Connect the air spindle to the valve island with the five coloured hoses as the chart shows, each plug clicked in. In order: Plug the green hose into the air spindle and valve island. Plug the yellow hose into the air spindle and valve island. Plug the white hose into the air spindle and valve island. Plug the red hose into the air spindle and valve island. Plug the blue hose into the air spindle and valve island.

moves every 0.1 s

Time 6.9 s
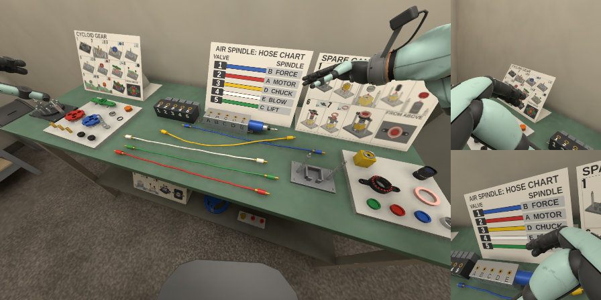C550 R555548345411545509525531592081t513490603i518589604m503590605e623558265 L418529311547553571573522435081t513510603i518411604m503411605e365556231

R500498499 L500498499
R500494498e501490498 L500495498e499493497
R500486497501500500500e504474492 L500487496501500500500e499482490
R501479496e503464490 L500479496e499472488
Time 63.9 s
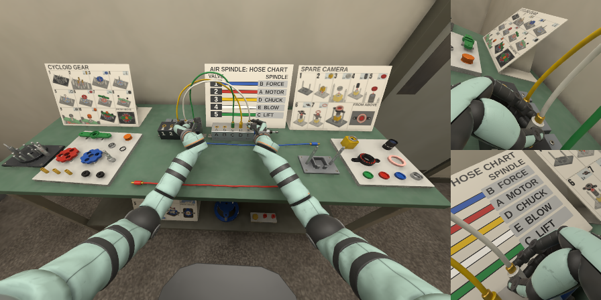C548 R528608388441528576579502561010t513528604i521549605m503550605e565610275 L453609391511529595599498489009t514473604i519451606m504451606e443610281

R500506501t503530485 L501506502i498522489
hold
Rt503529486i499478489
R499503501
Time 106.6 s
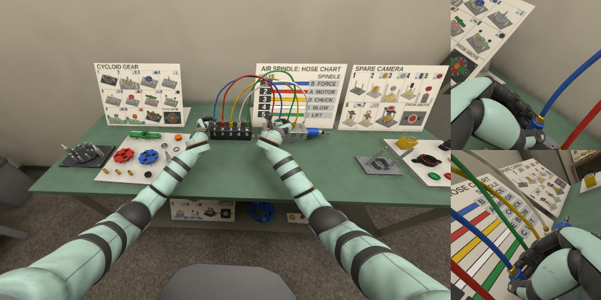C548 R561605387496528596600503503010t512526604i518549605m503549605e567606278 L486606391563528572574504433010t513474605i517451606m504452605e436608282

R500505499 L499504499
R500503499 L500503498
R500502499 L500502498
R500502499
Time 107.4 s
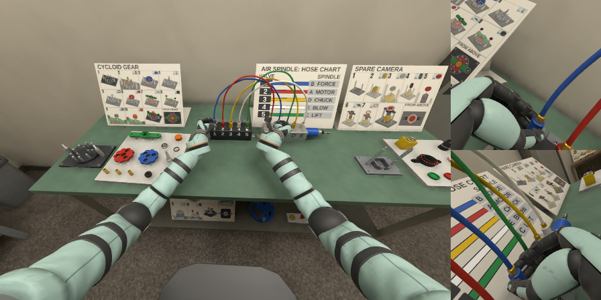C548 R561607388496528596600503503010t513526604i519549605m503549605e567607278 L486608391563529572574505433010t513474604i518451606m503452605e437608282

R500502499t503527488i498484493m501488493e496501500 L500502500t503470486i499521490m500510495
R500504500t503528487m501487493e494502499 L501504500t503469485
R499506501t503529487i498482492m501487493e495501500 L501507500t503469485i500523489m501511495
R499507501e496501500 L501508501i500523489
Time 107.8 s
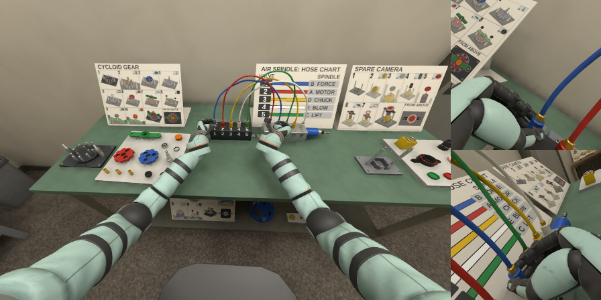C548 R561608388496527596600503503009t514527604i521548605m504549604e566607278 L486609391563528572574505433009t514473604i518451606m503452605e437608282

hold
Rt501530486i494485493
R500502501
hold
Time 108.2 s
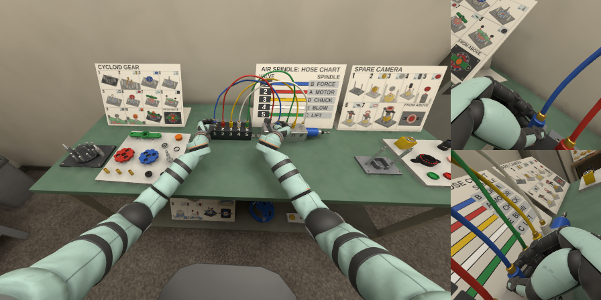C548 R561609388496527596600503503009t514527604i519549605m504549604e565608278 L486609392563528572574505433009t515473604i518451606m504452605e437608283

Ri497482492
hold
R499503501
R499505501t501528487i501480491 L502505501t500470486
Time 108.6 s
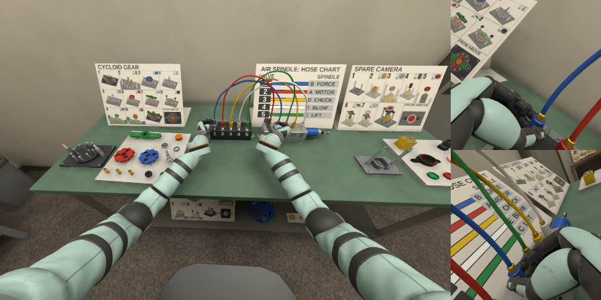C548 R561609388496527596600503503009t514527604i515549605m503549604e565607278 L486609392563528572574505433009t515473604i518451606m504452605e437608283

R498508501 L502508501
R498510502e494502499 L502510501
R498511503e492502498 L502511501
Rt501529486m500489496 Lt502470485
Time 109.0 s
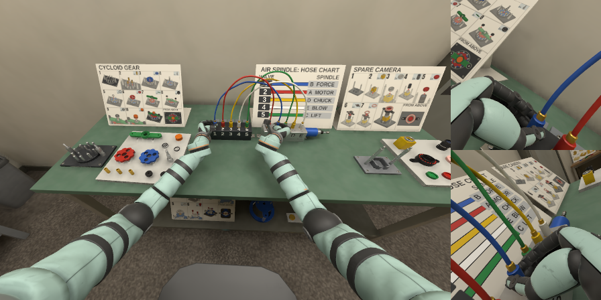C547 R561610389496527596600502503009t517528604i515550605m504549604e564608279 L486611393563528572574505433009t514472604i518451606m504451605e438609284

hold
hold
R496510503
R495510503
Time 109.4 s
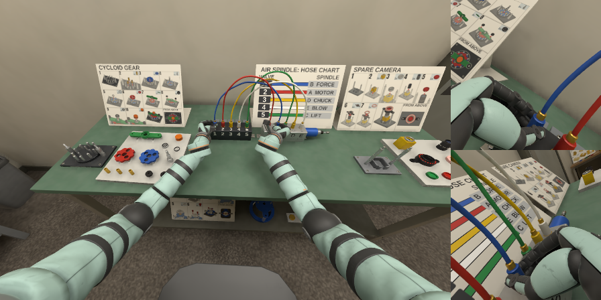C547 R561610389497527596600502503009t518529604i514550605m502549605e563608279 L486611393563528572574505433009t515472604i518450606m504451605e438609284

hold
hold
R495510504
R493511504
hold
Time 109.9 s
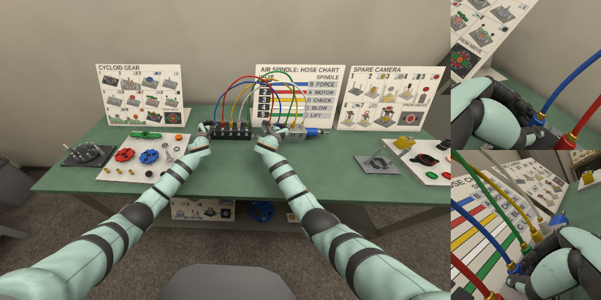C547 R560611389497527596600502503009t517529603i514551606m503551605e562608279 L486611393563528572574505433009t515472604i518450606m504451605e438609284

hold
hold
R496506503 L502504501
R498502502 L501501501
R499499500 L501499500e496499501
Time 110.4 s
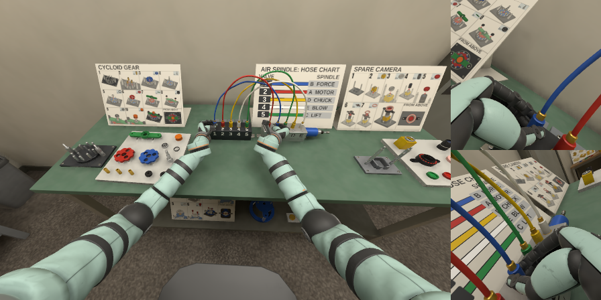C548 R560611389497527596600502503009t516529603i514551606m503551605e562608278 L486611392563528572574505433009t515472604i518450606m504451606e438609283

R499497499 L500497499
R499497499
L500497498
hold
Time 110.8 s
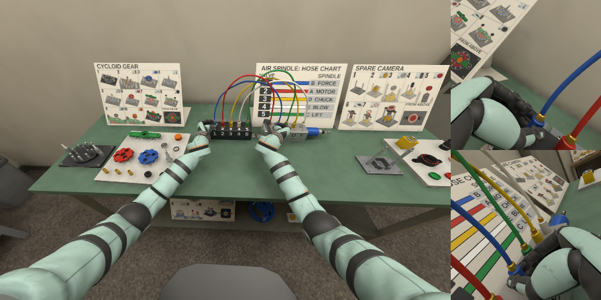C548 R560610387496528596600503503009t516529604i514551606m502550605e563609276 L486610390563529572574505433009t514472604i518451606m504451606e436608281

Lt502476490i499520491m500510495
Rt501521491i503482492m502490496 Lt502482494i499515494m500507497
Rt500508498i501494499m501497499 Lt501494498i500505498m500503499
Rt500499500i499501500m500501500 L500499498t501500500i501500500m501500500
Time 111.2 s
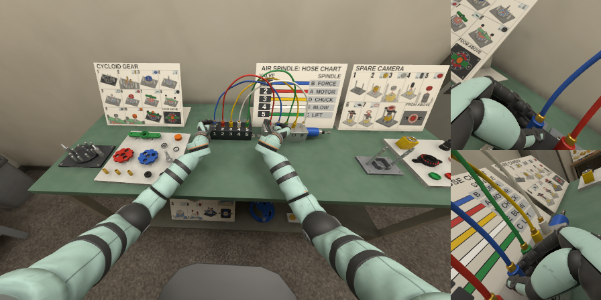C548 R560610387496528596600503503011t516528604i515552606m502551606e563609275 L486610390563529572574505433011t513474604i517450606m503451606e436608281

Ri498502500m499501500 Lt501501500i501499500m501499500
Rt500499499i499502499m499501499 Lt501501500i501499500m501498500
Rt500498500m500502500 Lt500502500i501498500m500498500
Rt500497500i500502500m500503500 Lt500505499i500494499m500494499
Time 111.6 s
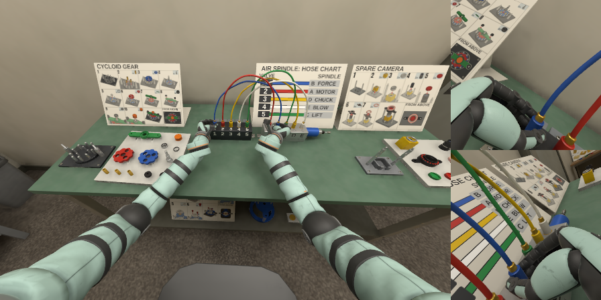C548 R560610387496528596600503503016t515526604i513554605m501554606e563609275 L486610390563529572574505433016t514476604i518447606m504448606e436608281

Rt500498500 Lt499505500i500492499m500493499
Lt499502500i500495499m500495499
Rt499500500i502500500m501500500 Li500499500m500498500
Rt498500501i503500500 Li500501500
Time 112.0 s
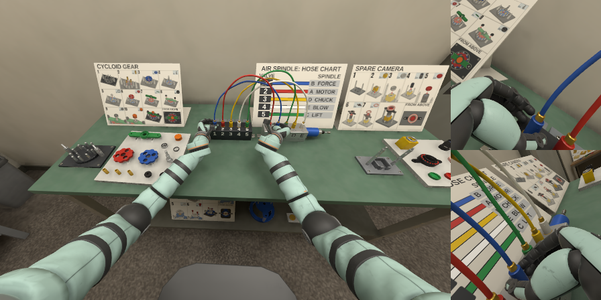C548 R560610387496528596600503503019t515525604i514555606m502556606e563609276 L486610390563529572574505433024t513479604i518442606m504442605e436608281

Rt498499501m502499500
Ri503500500
Ri502499500
hold
R500498497 L499498498
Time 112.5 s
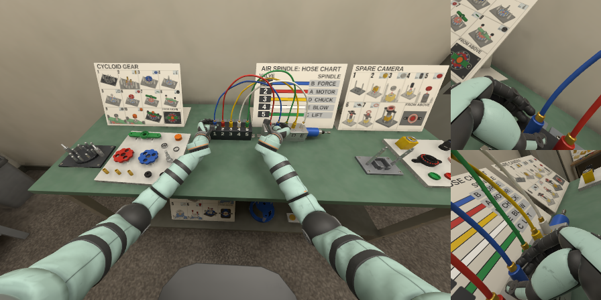C548 R560610387496528596600503503019t513524605i518555606m503555606e563609276 L486610390563529572574505433024t513479604i518442606m504442605e436608281

R500496493 L496496495
R501493487 L492494490
R501489479500499500500 L488489483
R501483472498498498500 L485482478500501502500
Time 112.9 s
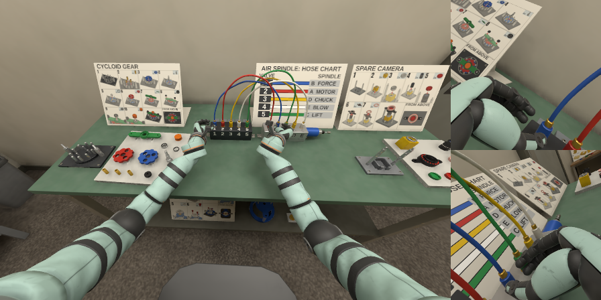C548 R560606380495529596600503505019t513524605i518555606m504555606e564612271 L482607385563529572574505433024t513479604i518442606m504442605e432611278

R503475467495495494500 L485474472498503507500e474500493
R506469464492492491500 L487469468495504511500e471495496
R510467462491490490500 L489468464495505512500e473494497
R514468461490490489500e524505487 L489469462495506513500
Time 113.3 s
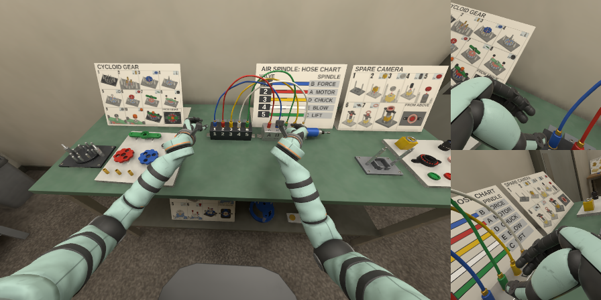C548 R564594364488541590598491518019t513524605i518555606m504555606e569617263 L476595370562543566568512428024t513479604i518442606m504442605e421610275

R521474461490490488500e529502486 L486473460494506513500
R526480462490490489500e530501483 L482480460494506513500
R526487467492492491500 L481486464495505511500
R523493474494494493500 L483492471497504508500
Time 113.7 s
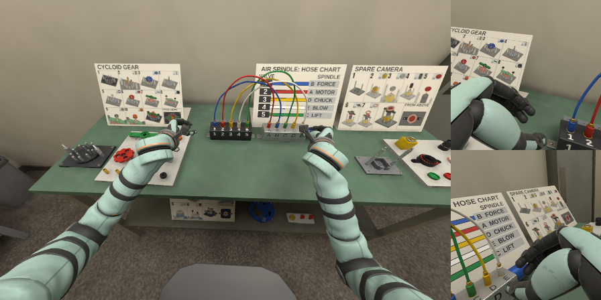C548 R574588349483555582593480532019t513524605i518554606m504555606e581619256 L468588354557558557560517422024t513479604i518442606m504442605e410608272

R518496481 L487496479
R513498488499499499500 L490498486499501501500
R507499494 L494499493
hold
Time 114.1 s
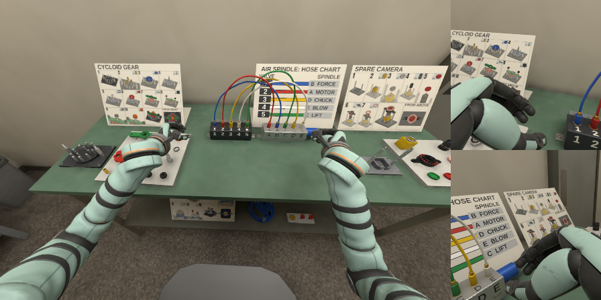C548 R579587344483557581591479534019t513524605i518554606m504555606e586619251 L464588349557560556559518421024t513479604i518442606m504442605e406609267

hold
hold
hold
hold
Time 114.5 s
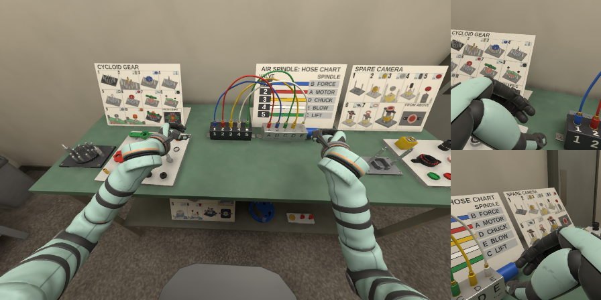C548 R579587344483557581591479534019t513524605i518554606m504555606e586619251 L464588349557560556559518421024t513479604i518442606m504442605e406609267

hold
hold
